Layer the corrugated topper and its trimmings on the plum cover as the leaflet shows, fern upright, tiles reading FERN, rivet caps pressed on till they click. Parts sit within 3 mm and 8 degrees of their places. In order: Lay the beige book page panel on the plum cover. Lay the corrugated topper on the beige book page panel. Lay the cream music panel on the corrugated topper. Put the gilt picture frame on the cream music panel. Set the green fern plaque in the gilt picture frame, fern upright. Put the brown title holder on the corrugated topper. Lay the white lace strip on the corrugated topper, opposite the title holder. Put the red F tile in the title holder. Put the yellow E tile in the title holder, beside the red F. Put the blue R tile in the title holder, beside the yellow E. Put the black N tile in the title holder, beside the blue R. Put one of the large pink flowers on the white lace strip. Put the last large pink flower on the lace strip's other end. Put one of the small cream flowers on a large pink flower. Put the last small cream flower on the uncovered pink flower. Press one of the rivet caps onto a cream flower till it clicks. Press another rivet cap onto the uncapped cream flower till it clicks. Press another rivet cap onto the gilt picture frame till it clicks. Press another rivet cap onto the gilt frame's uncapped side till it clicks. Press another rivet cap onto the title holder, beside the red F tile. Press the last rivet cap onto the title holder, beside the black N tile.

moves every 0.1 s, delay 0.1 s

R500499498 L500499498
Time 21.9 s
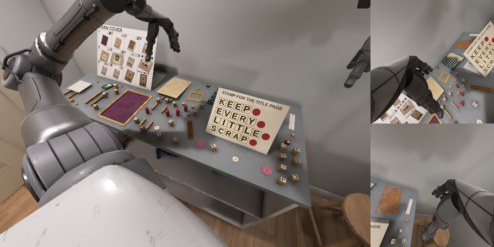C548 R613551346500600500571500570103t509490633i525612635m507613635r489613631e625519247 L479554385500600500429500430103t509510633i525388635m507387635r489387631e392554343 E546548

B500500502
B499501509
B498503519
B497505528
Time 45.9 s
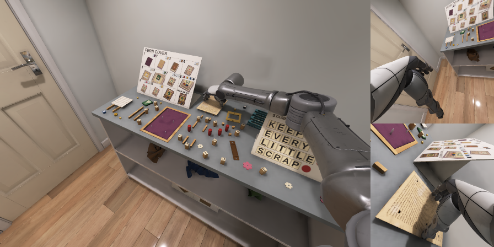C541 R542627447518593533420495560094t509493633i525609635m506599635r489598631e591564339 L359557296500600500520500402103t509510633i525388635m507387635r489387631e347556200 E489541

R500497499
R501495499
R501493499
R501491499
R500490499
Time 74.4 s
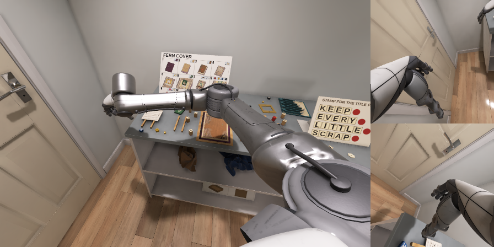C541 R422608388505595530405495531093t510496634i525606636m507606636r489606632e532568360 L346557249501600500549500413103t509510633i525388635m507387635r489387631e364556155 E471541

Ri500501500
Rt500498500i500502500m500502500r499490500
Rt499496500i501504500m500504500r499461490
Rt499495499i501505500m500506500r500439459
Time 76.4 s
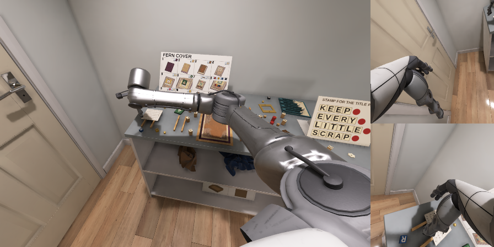C541 R438610405495600502453496588084t510500634i526601636m507601635r489543571e538575359 L346556249500600500549500413103t509510633i525388635m507387635r489387631e364556155 E471541

R521503517497530513500t500505500i500498500m500499500r500500499
R522505518499530513500t500499500m500501500r500500501
R523507518500529512500i500499500e505516494
R519509515500520509500
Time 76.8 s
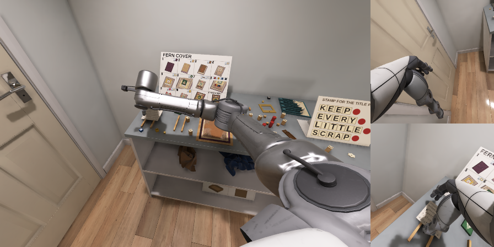C541 R445612413477597502496497600080t511504634i526600636m507600635r489543571e541583356 L346556249500600500549500413103t509510633i525388635m507387635r489387631e364556155 E471541

R512510510501509504500
R506508505
R503504501
R502501500500500500500 L501499499
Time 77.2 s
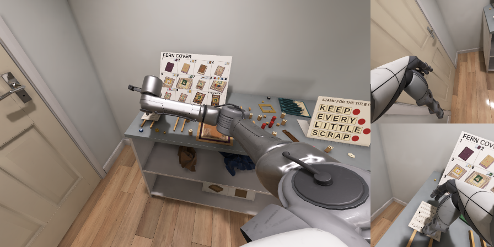C541 R450616418470595507514497599081t511502634i526600636m507600635r489543571e543587355 L346557249500600500549500413103t509510633i525388635m507387635r489387631e364556154 E471541

hold
hold
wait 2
R501510499499501500500
R502519499
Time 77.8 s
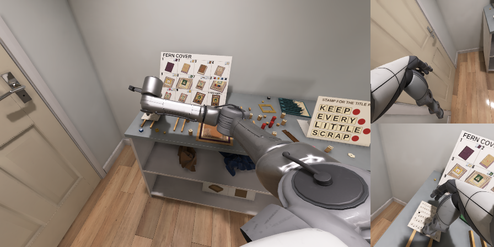C541 R450616418470595507514497599081t511502634i526600636m507600635r489543571e543587355 L346557249500600500549500413103t509510633i525388635m507387635r489387631e364556154 E471541

R502520499499501500500
R501512500
R501507499
R501503499
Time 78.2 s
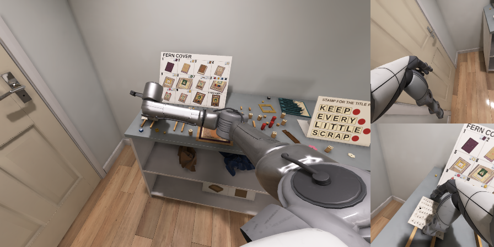C541 R450623418470595506516498599081t511502634i526600636m507600635r489543571e543590353 L346557249500600500549500413103t509510633i525388635m507387635r489387631e364556154 E471541

hold
R501500500
hold
hold
R502500500499500500500
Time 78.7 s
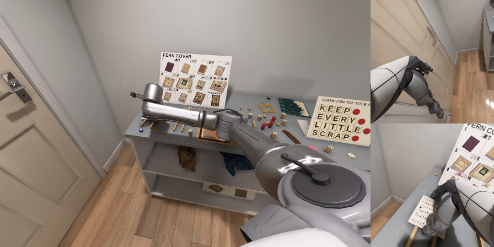C541 R450625418470595506516498599081t511502634i526600636m507600635r489543571e543591353 L346557249500600500549500413103t509510633i525388635m507387635r489387631e364556155 E471541

hold
R501500500499500501500t500500499
hold
hold
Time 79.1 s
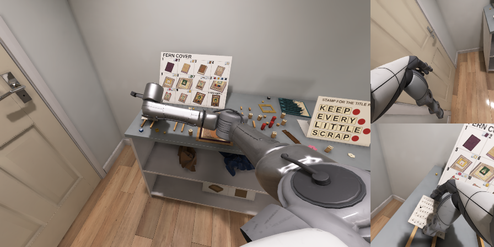C541 R450625418469595505516500599082t511502634i526600636m507600635r489543571e543591353 L346557249500600500549500413103t509510633i525388635m507387635r489387631e364556155 E471541

hold
R501500499501500500500
Rt500500501
R501500499501500500500
hold
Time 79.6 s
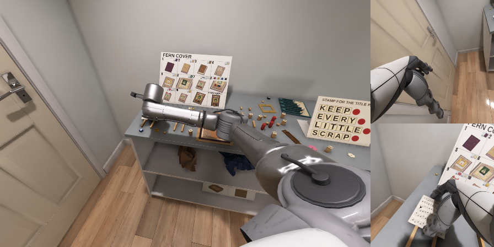C541 R450625418470595506516499599082t511502634i526600636m507600635r489543571e543591353 L346557249500600500549500413103t509510633i525388635m507387635r489387631e364556155 E471541

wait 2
Rt500502500i500498500m500497500
Rt501505500i500495500m500493500
Rt501509500i500492500m501500500
Rt502511500i500490500m500501500
Rt502511500i500490500
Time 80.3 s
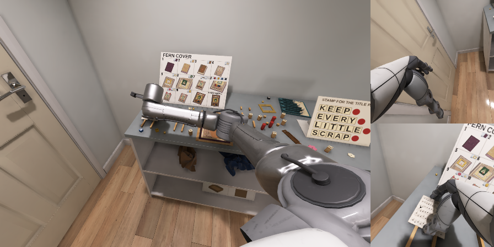C541 R450625418470595506516499599074t511506634i525595636m507598635r489543571e543591353 L346557249500600500549500413103t509510633i525388635m507387635r489387631e364556155 E471541

Rt500502500i500502500m499496500r500500499
Rt500502500i500505500m499494500r500500497
Rt499501500
Rt500502500r500500497
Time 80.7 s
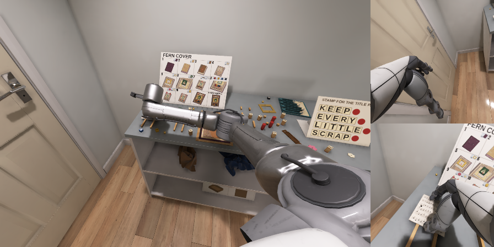C541 R450625418470595506516498599070t512510634i526591636m507600635r489544570e543591353 L346557249500600500549500413103t509510633i525388635m507387635r489387631e364556155 E471541

Rt500502500r500500497
R502500499
Rt500502500r500501497
R502499500
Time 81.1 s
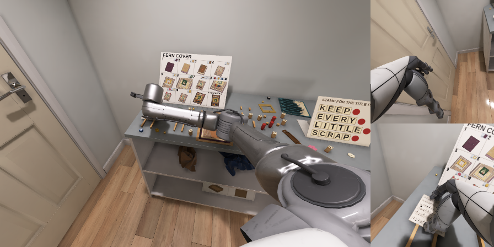C541 R450625418470595506515498599071t512509634i526593636m507600635r489544566e543591353 L346557249500600500549500413103t509510633i525388635m507387635r489387631e364556155 E471541

R501498500
R501497500
R501495500
R502493499
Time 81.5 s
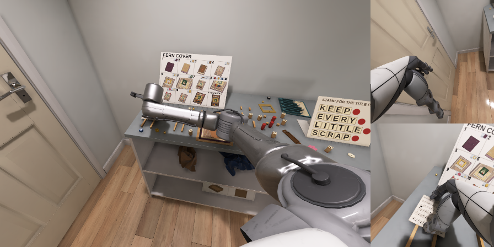C541 R450624418470595506516498599071t512508634i526593636m506599635r489545564e543591353 L346557249500600500549500413103t509510633i525388635m507387635r489387631e364556154 E471541

R501492499
R501491500
R501490500e498493503
R502491499e499493503
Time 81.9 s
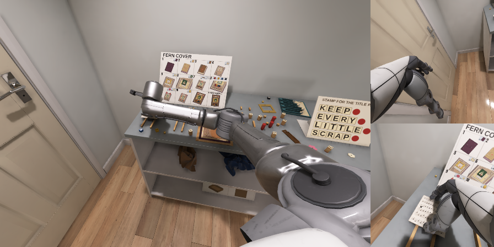C541 R450621418470595506516498599071t512508634i526593636m506599635r489545564e543590354 L346557249500600500549500413103t509510633i525388635m507387635r489387631e364556154 E471541

hold
hold
R501499500
hold
hold
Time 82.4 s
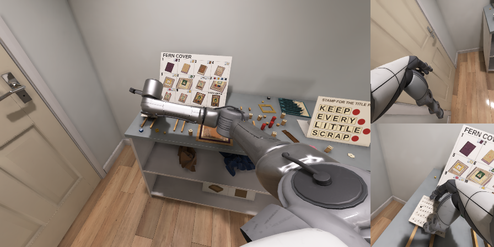C541 R450620418470595506516499599071t512508634i526593636m506599635r489545564e543589354 L346557249500600500549500413103t509510633i525388635m507387635r489387631e364556154 E471541

R509493498
R520489495
R536490492
R548495490
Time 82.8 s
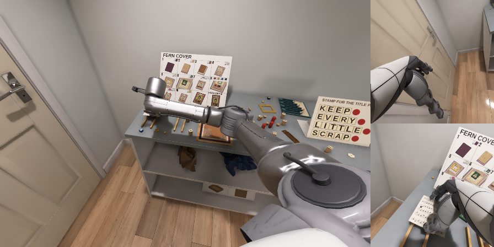C541 R456617416470595507516498599071t512508634i526593636m506599635r489545564e547588354 L346557249500600500549500413103t509510633i525388635m507387635r489387631e364556154 E471541

R557499488500500501500e555503492
R561500487e560499489
R562500486500500501500
R562500486500499501500
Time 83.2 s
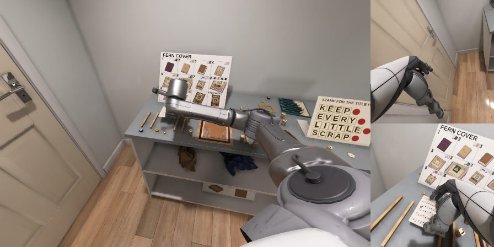C541 R478616412468595508516497599071t512508634i526593636m506599635r489545564e569589351 L346557249500600500549500413103t509510633i525388635m507387635r489387631e364556154 E471541

R562500486499499502500
R562500486
R562500486500500501500e559481471
R562500486500500501500
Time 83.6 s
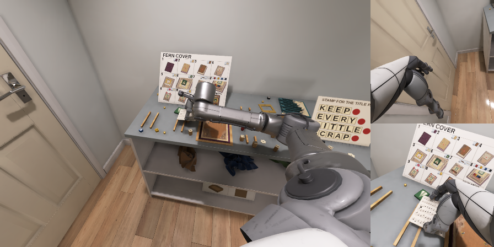C541 R504616406466594507515498599071t512508634i525593636m506599635r489545564e594587342 L346557249500600500549500413103t509510633i525388635m507387635r489387631e364556154 E471541

R561500486500500501500
R558500487
R550502488
R540504491
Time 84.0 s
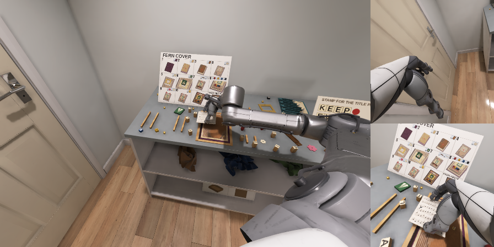C541 R528616401465593508515497599071t512508634i525593636m506599635r489545564e617575328 L346556249500600500549500413103t509510633i525388635m507387635r489387631e363556155 E471541

R525506494
R514508497500500500500
R506506498
R503503499
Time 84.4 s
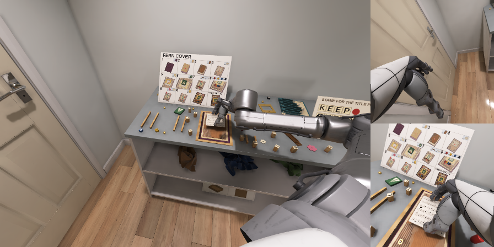C541 R538619399465593508515497599071t512508634i525593636m506599635r489545564e626569319 L346557250500600500549500413103t509510633i525388635m507387635r489387631e363556155 E471541

hold
R501500499
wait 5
R500499499
R499499499
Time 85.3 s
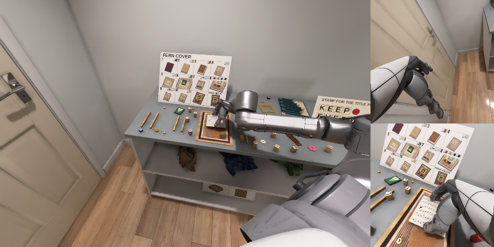C541 R538620399465593508515497599071t512508634i525593636m506599635r489545564e626569319 L346557250500600500549500413103t509510633i525388635m507387635r489387631e363556155 E471541

hold
hold
hold
R500503499500500503500e501501498
R500507499501500505500
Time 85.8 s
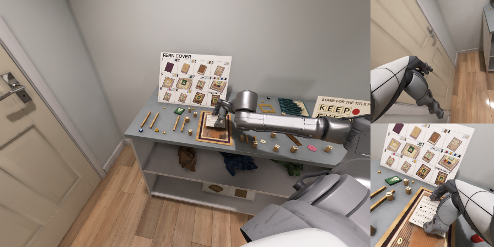C541 R537620399465593508515497599071t512508634i525593636m506599635r489545564e626570319 L346557250500600500549500413103t509510633i525388635m507387635r489387631e363556155 E471541

R500507499
R501504499
R500502500
R500502500
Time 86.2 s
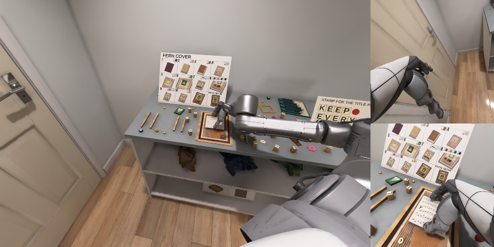C541 R537623399461592509515497599071t512508634i525593636m506599635r489545564e626572318 L346557250500600500549500413103t509510633i525388635m507387635r489387631e363556155 E471541

R500503499
R501504499
R501504499
R501503499
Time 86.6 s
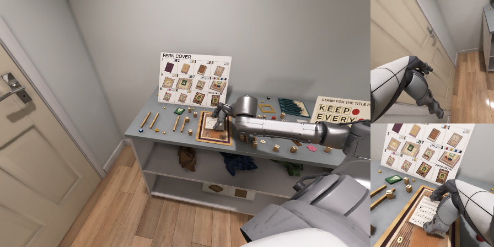C541 R537624399461592509515497599071t512508634i525593636m506599635r489545564e626574317 L346557250500600500549500413103t509510633i525388635m507387635r489387631e363556155 E471541

R500502499
hold
hold
Rt500503500r500501499
Rt500501500i500501500m500497500r500500501
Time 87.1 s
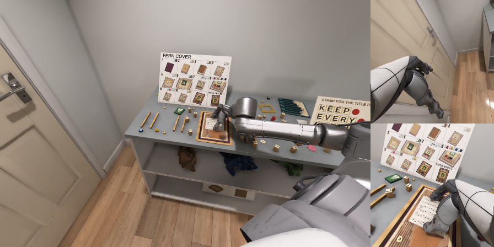C541 R537625399461592509515497599071t512508634i525593636m506599635r489545564e626574317 L346557250500600500549500413103t509510633i525388635m507387635r489387631e363556155 E471541

Rt499498500i500504500m500499500r500499505
Rt499495500i500506500m501500500r500499506
Rr500499506
Rt499495500
hold
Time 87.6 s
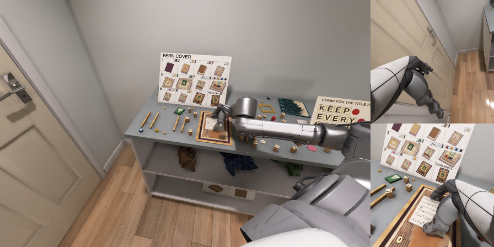C541 R537625399461592509515497599077t511505634i526598636m507599635r489544570e626574317 L346557250500600500549500413103t509510633i525388635m507387635r489387631e363556155 E471541

R501497499
R501494500t500498499
R501490500t500502500m499498500r500500499
R502487500t500506500i500499500m499497500r500500497
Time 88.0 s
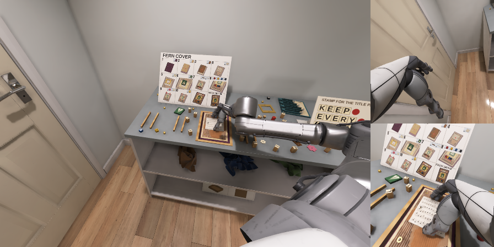C541 R537624399461592509515497599080t511502634i526599636m507599635r489543572e626573318 L346557250500600500549500413103t509510633i525388635m507387635r489387631e363556155 E471541

R508486502t500502500i500501500m500499500r499500500
R518486507i500500499m500499500r500500501
R533489514499500496500t500501500i500497500m500499500
R545494520499500491500t500505500i500499500m500498500e507463497
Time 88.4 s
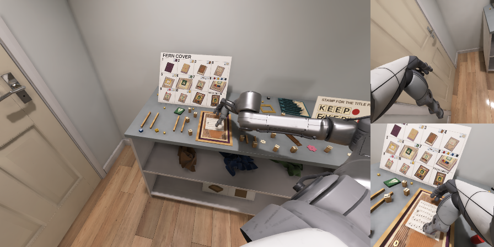C541 R541619401461592509515497599076t511505634i526599636m507597635r489543571e628568317 L346557250500600500549500413103t509510633i525388635m507387635r489387631e363556155 E471541

R552497523499501487500t500502500i500498500m500499500e503462500
R555498524498501484500t500502500m500499500e500471504
R556497526498501481500t500499500i500498500e497481506
R556499525498501479500e495490508
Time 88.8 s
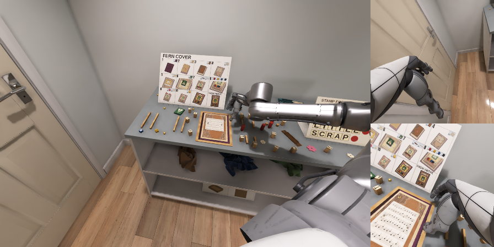C541 R561618410477597507515497599071t512508634i525596635m507595635r489543571e629553317 L346557250500600500549500413103t509510633i525388635m507387635r489387631e363556155 E471541

R555498525499501479500e494496509
R556499525499502479500t500499500
R555500525498502479500
R556500526498501479500
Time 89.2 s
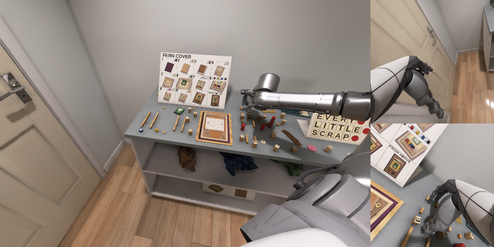C541 R589618423509600504516495599071t511507634i525595636m507595635r489543571e626551321 L346557250500600500549500413103t509510633i525388635m507387635r489387631e363556155 E471541

R555500526499501481500
R553500524499501483500
R547500520500500488500
R539501516500500492500
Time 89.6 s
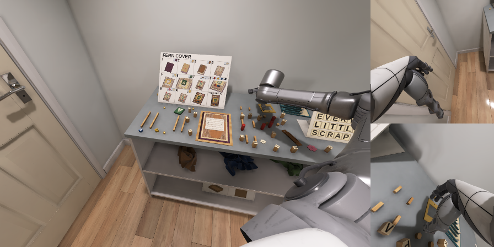C541 R610618432531595501515494599071t511507634i525595636m507595635r489543571e623555325 L346557250500600500549500413103t509510633i525388635m507387635r489387631e363556155 E471541

R526504511
R515505506
R507503503
R503501501
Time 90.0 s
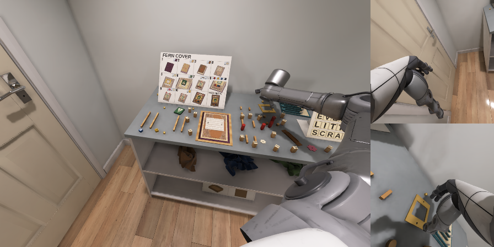C541 R623619438537593500515494599071t511507634i525595636m507595635r489543571e621559327 L346556249500600500549500413103t509510633i525388635m507387635r489387631e363556154 E471541

hold
hold
hold
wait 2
R500509499500501500500
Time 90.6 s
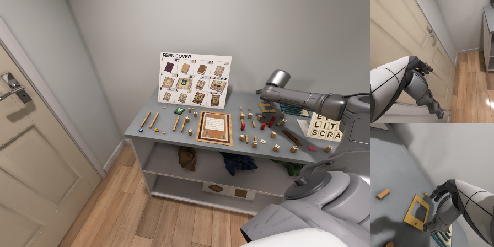C541 R623619438538593501515493599071t511507634i525595636m507595635r489543571e621559327 L346557250500600500549500413103t509510633i525388635m507387635r489387631e363556155 E471541

R499518499
R499518499
R500512499
R501506499500500500500
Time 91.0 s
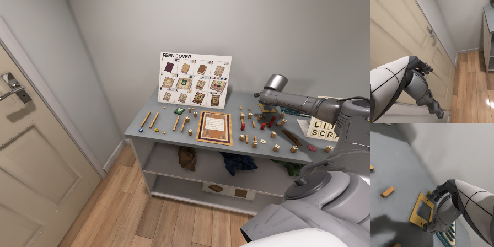C541 R623625438538593500516493599071t511507634i525595636m507595635r489543571e620563328 L346557250500600500549500413103t509510633i525388635m507387635r489387631e363556154 E471541

R500503499
hold
hold
hold
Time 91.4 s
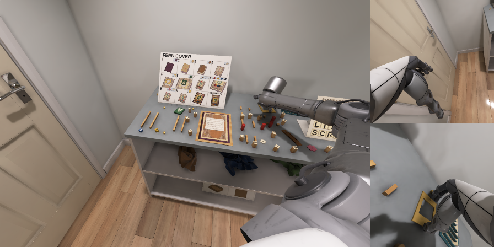C541 R623627438538593500516494599071t511507634i525595636m507595635r489543571e620565328 L346557250500600500549500413103t509510633i525388635m507387635r489387631e363556155 E471541

R500499499499500500500
hold
R500500499
hold
hold
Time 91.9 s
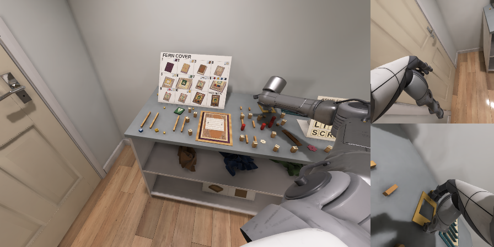C541 R623627438538593499516494599072t511507634i525595635m507595635r489543571e619565328 L346557250500600500549500413103t509510633i525388635m507387635r489387631e363556155 E471541

hold
Rt501504500i500497500m500497500
Rt501507500i500493500m500493500
Rt502510500i500490500m500490500
Rt502511500i500488500m500489500
Rt500499500i500489500m500495500
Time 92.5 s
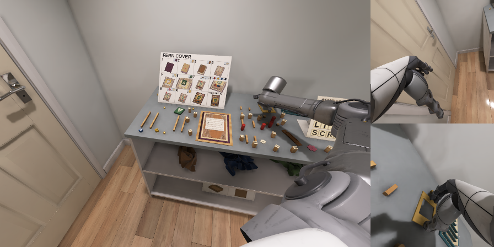C541 R623627438538593499516494599060t512511634i525590635m507586635r489543571e619565328 L346557250500600500549500413103t509510633i525388635m507387635r489387631e363556155 E471541

Rt500499500i500500499m500495500
R500500499t500504500i500499500m500500499
Rt501510500i500499500m500498499r500500497
Rt501510499
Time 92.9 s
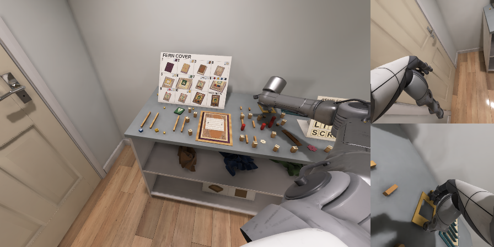C541 R623627438538593499516494599058t512511634i525589635m507581635r489543571e619565328 L346557250500600500549500413103t509510633i525388635m507387635r489387631e363556155 E471541

Rt500508500r500500497
Rt500507500r500500497
R500499499t500506500r500500497
R500498499t500506499r500500497
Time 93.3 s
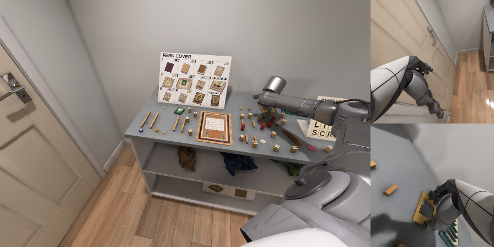C541 R623627438538593499516494599057t512513634i526591636m507580634r489543567e619565328 L346557250500600500549500413103t509510633i525388635m507387635r489387631e363556155 E471541

Rt500506499r500501497
R501496499
R501494499
R500493499t500506500r500501498
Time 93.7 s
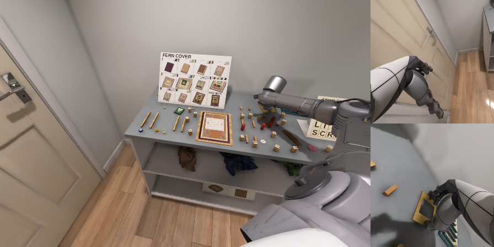C541 R623627438538593499516494599056t512513634i526592636m507580634r489544563e619564328 L346556250500600500549500413103t509510633i525388635m507387635r489387631e363556154 E471541

R499492499
R500490499e500492502
R500489499
R500490499
